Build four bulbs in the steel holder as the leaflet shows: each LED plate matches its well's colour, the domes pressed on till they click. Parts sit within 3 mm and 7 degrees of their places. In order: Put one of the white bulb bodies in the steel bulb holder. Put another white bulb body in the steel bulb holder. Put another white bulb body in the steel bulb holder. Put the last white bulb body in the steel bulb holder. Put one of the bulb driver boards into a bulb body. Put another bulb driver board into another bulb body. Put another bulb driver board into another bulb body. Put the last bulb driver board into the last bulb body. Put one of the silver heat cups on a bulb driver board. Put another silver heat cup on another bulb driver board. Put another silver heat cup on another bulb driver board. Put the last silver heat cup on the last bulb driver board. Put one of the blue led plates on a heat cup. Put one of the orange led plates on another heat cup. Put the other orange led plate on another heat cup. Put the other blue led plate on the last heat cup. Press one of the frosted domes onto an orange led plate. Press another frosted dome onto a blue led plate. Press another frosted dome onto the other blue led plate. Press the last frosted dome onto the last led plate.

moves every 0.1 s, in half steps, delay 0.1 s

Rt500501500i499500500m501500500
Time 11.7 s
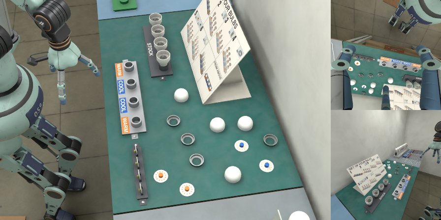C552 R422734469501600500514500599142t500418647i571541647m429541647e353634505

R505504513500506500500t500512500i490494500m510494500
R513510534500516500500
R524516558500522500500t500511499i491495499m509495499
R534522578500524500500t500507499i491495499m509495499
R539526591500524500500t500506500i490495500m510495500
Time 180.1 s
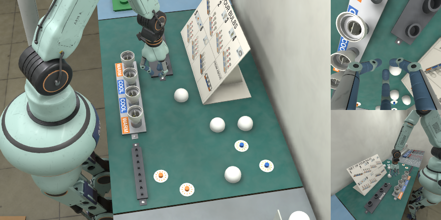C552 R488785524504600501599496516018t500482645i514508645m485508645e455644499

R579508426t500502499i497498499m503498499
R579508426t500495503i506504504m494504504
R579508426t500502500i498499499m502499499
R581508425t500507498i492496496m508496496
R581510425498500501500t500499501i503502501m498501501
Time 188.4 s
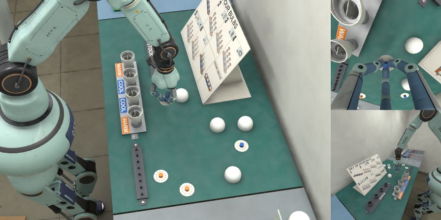C552 R492787497500600499599500516010t500487646i511507646m488507646e448651483

R425480569
R425482569
R427484568
R427488568i494497497m506498497
R429498565
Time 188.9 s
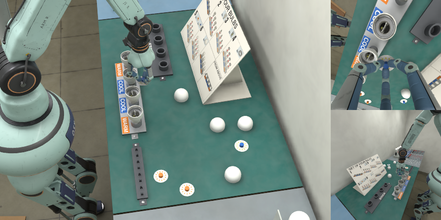C552 R471781517500600499599500516010t500487646i511507646m488507646e435643492

R446510550
R465518532
R485514514
hold
R500500500
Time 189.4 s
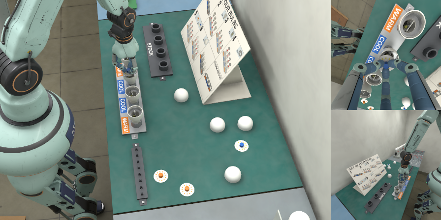C552 R458783528500600499599500516010t500488646i511507646m488507646e431644500

hold
hold
hold
hold
R503504505
R504510511
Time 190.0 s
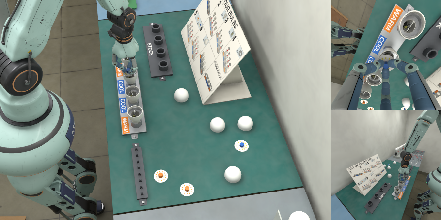C552 R458783528500600500599501516010t500488646i511507646m488507646e431644500

R504512511
R504512507
R501514502502500499500
R500516500
R500512500
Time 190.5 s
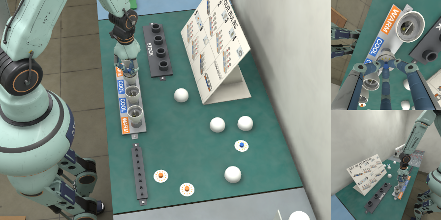C552 R459788530500600500599500516010t500488646i511507646m488507646e434647503

R500504500
hold
hold
hold
Rt500503499i497498499m503498499
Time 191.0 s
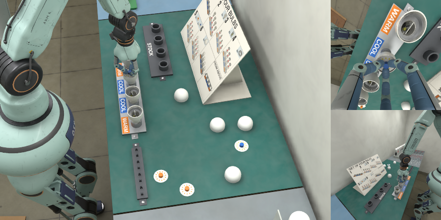C552 R459788530500600500599500516010t500488646i511507646m488507646e434647503

Rt500499500i499500500m501500500
Rt500498500i502501500m498501500
Rt500496500i503502500m497502500
hold
Rt500497500
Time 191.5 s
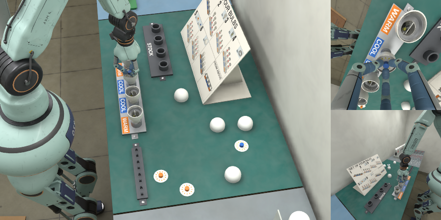C552 R459788530500600500599500516016t500484647i514508646m486508646e434647503

hold
Ri501500500
R501488497
R501466495
R508456474
R517462442
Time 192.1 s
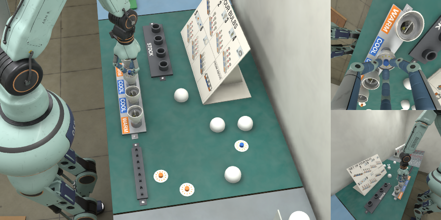C552 R459785530500600500599500516019t500482647i515509647m484509646e432645501

R525474416
R530488404
R530500401
R530506401497500499500
R529512399
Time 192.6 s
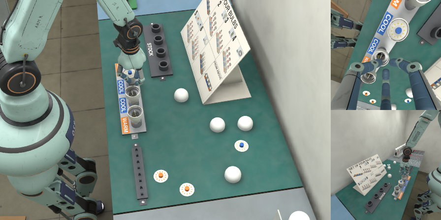C552 R466779508500600501599500516019t500482647i515509647m484509646e432639486

R530514401
R530516401
R531520398
R530522401
R531524403
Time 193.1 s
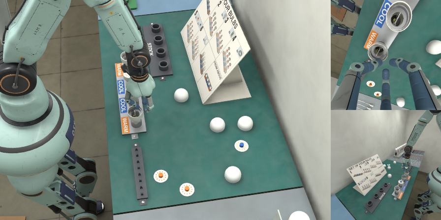C552 R475783480500600501599500516019t500482647i515509647m484509646e439641473

R530524404
R530528401
R530530404
R530532404
R531536406
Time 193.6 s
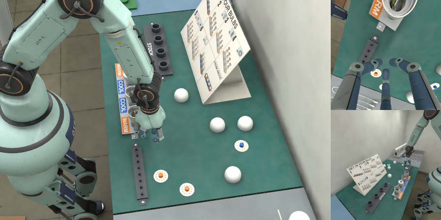C552 R483790452500600500599500516019t500482647i515509647m484509646e448648459

R530540408
R522540422
R515538447
R509526472
R504512491
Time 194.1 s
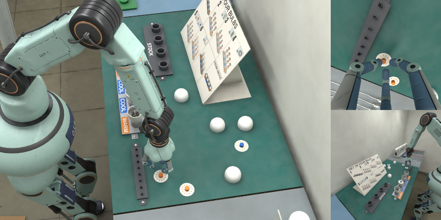C552 R490800430500600500599500517019t500482647i515509647m484509646e456659445

hold
hold
R500500500
hold
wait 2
R496508498
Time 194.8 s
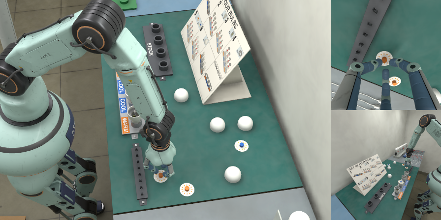C552 R491802429500600500599500516019t500482647i515509647m484509646e457660444

R494514494
R497516495
R498516497
R499520498
R500522500
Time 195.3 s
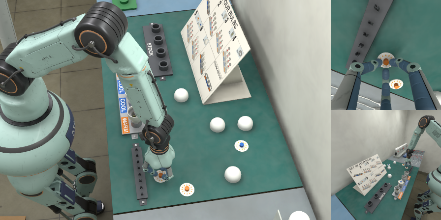C552 R490805428500600500599500517019t500482647i515509647m484509646e458663442

R501514502
R500504500
hold
hold
Rt500499500
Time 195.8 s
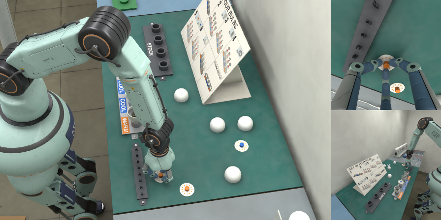C552 R490808428500600500599500516019t500482646i515509646m484509646e460665442

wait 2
Ri501500500
hold
Ri501501501
Rt500504500i497498500m504498500
hold
Rt500504500i496498500
Rt500504500i501500500m504498500
Rt500504500i501500500m504498500
R500502500t500501500i499499500m501499500
Rt500503498i493496497m504497497
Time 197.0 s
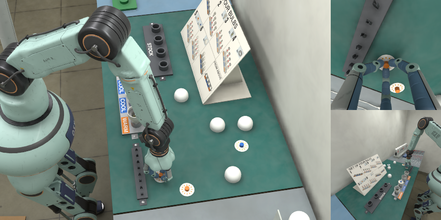C552 R490808428500600500599500516012t500487647i514508647m489507647e460665442

Rt500504497i490495496m506496496
R500490500t500506497m507496496
R500466500i492496497
R500452500
R500450500
R500464500
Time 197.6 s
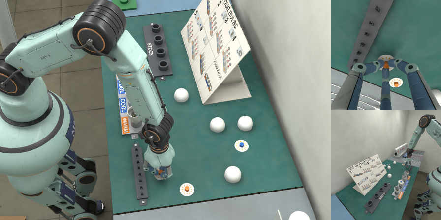C552 R490802428500600500599500517010t500487646i512507647m489506646e456660443

R500484500
hold
hold
B500498500
B501492500
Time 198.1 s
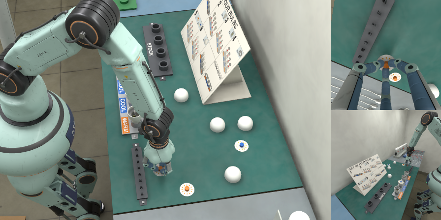C552 R490797428500600500599500516010t500487646i512507647m489506646e454657444

B502485500
B502478500
B502472500
B502469500
Rt500505498i493495496m507498497 B502470500
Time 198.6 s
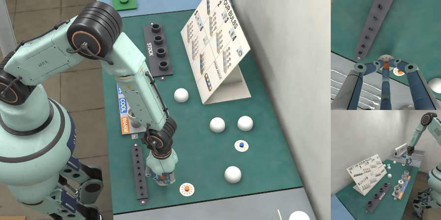C552 R492797418500600500599500516010t500487646i512507647m489506646e456657435

B502472500
B501477500
B501483500
B501491500
hold
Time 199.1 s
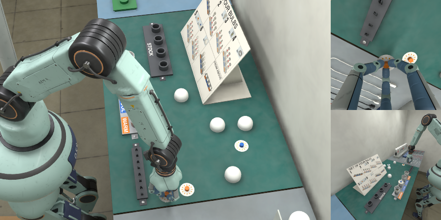C552 R495797404500600500599500516010t500487646i512507647m489507646e459657420

hold
hold
hold
hold
hold
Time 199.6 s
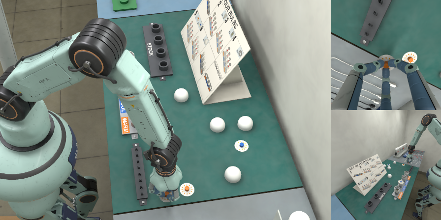C552 R495797405500600500599500516010t500487646i512507647m489507646e459657421

hold
R491492524
R483486550
R473478573
R467474591
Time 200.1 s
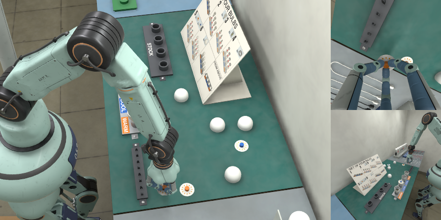C552 R492795412500600500599500516010t500487646i512507647m489507646e458654424

R465472599
R464472600
R464474600
R466474601
R465476602
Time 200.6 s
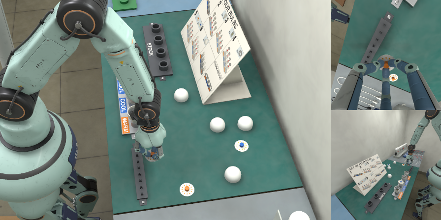C552 R482787440501600499599500516010t500487646i512507647m489507646e450645440

R464478600
R465480602
R466482604
R465486602
R466492596
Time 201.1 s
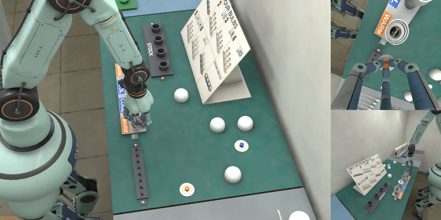C552 R472782468501600499599500516010t500487646i512507647m489507646e441639455

R474506578
R484516551
R494512525
R500504507
hold
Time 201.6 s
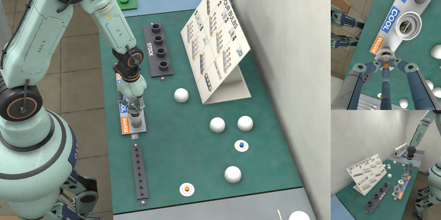C552 R467783483500600499599500516010t500487646i512507647m489507646e438640465

hold
hold
hold
hold
R497512499
R497522499
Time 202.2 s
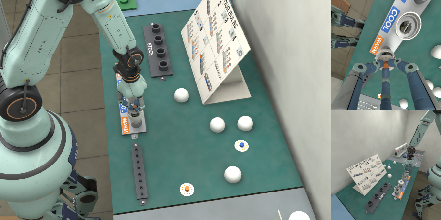C552 R467783483500600500599500516010t500487646i512507647m489507646e439640465

R500522500
R500518500
R500512500
R500504500
hold
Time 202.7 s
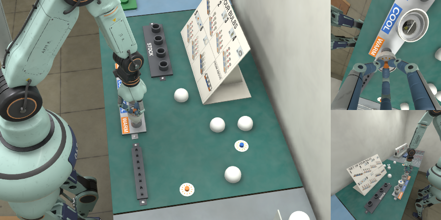C552 R467788483500600500599500516010t500487646i512507647m489507646e442644467

hold
Rt500503499i494496497m505498498
Rt500501499i498499499m502499499
Rt500499500i501501500m499501500
Rt500497500i503502500m497502500
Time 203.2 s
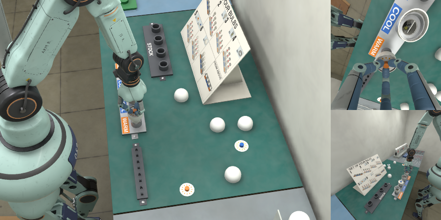C552 R467788483500600500599500516012t500486646i513508647m488507647e442644467

Rt500497500i503502500m497502500
Rt500497500
hold
Rm499501500
R500496500t500499500
R502476499
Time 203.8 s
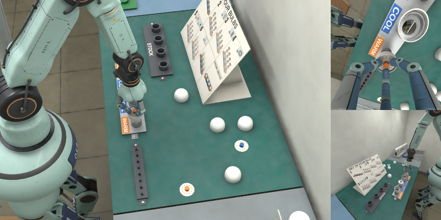C552 R467788483500600500599500516019t500483647i516509647m485509646e442644467

R507458491
R523458464
R540468437
R554484422
R560500416
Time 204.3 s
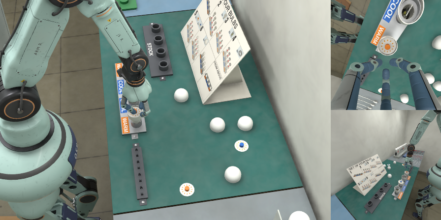C552 R473779473500600500599500516020t500482647i516509647m485509646e438639459

R559512415
R558518413
R556522414
R556528414
R557530416
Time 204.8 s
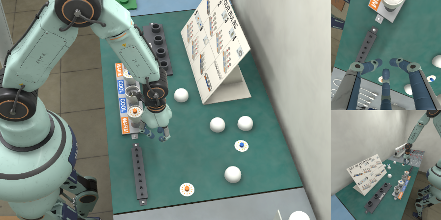C552 R489783449500600500599500516020t500482647i516509647m485509646e447643447

R556532418
R556536418
R555540419500500500500
R553546420
R548548428
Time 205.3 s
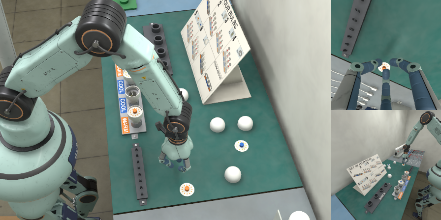C552 R505793426499600501599501517020t500482647i516509647m485509646e460654435

R534544448
R521538469
R508522486
R502506496
hold
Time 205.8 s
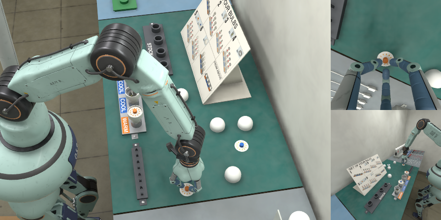C552 R512802416500600501599500516020t500482647i516509647m485509646e468666427

hold
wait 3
R498512501
R497524499499500498500
R499528498
R500522500
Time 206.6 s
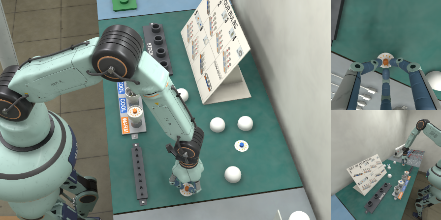C552 R511805416500600500599500516020t500482647i516509647m485509646e469667427

R500514500
hold
hold
Rt500505500i496497500m504497500
hold
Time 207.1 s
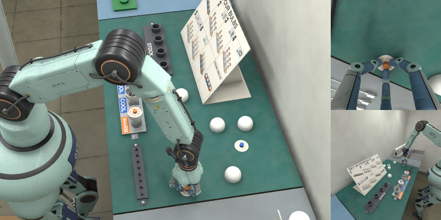C552 R512808416500600500599500516019t500482647i516509647m485509646e470670427

Rt500505500i496498500
R500502500t500501500i496498500m504497500
Rt500501499i498499499m502499499
Rt500505498i494497497m506496497
R500498500t500507497i493496496m507496496
R499478503t500506497
R497454511
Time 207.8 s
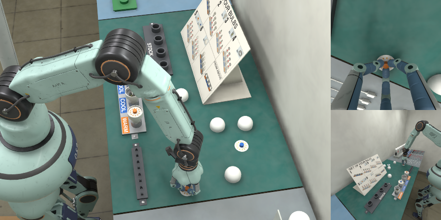C552 R511807416500600500599500516010t500487646i512507646m488507647e470669427

R484444540
R471446570t500505498
R465454590
R462464597
R461472599
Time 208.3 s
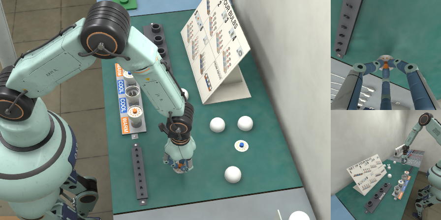C552 R505793432501600500599499516010t500487646i512506646m489507647e462657436

R461476599
R461478599501498502500
R462480601
R460482602
R461484599
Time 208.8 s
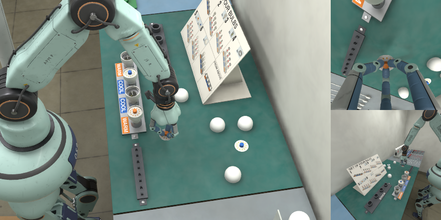C552 R494787460501600499598500517010t500487646i512506646m489507647e454649451

R462484601
R461486604
R460488602
R460488602
R461490604
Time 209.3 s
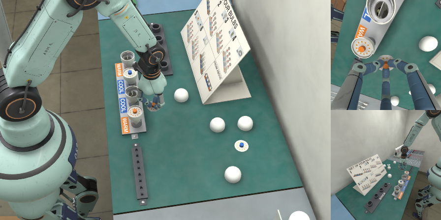C552 R482783489500600499599500517010t500487646i512506646m489507647e445645466

R462492601
R462492601
R460492602
R460496602
R461498604
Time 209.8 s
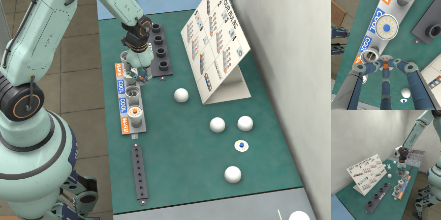C552 R471781517500600499599500517010t500487646i512506646m489507647e438646480

R461498604
R462500601
R460504602
R463508598
R471516577
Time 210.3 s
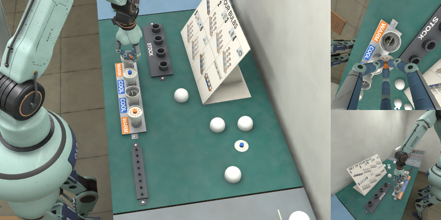C552 R460781546500600499599500517010t500487646i512506646m489507647e432652494

R482520548
R491512524
hold
R500500500
Ri494496497m506495496
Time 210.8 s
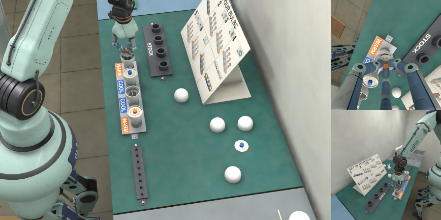C552 R456784555500600500599500517010t500487646i512506646m489507647e430658502

hold
hold
hold
R500504496
R498508492
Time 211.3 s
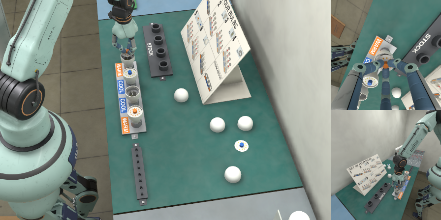C552 R456784555500600500599500517010t500487646i511506646m489506646e430658502

R498508492
R500508496
R499514498
R500518500
R500512500
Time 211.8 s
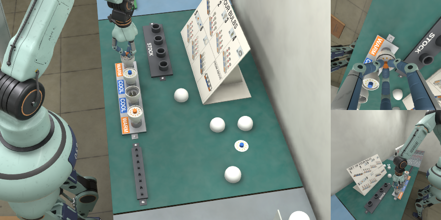C552 R455787554500600500599500517010t500487646i511506646m489506646e431659502

hold
hold
Rt500504499i496497498m505497498
Rt500501499i499499499m502499499
Rt500499500i501501500m499501500
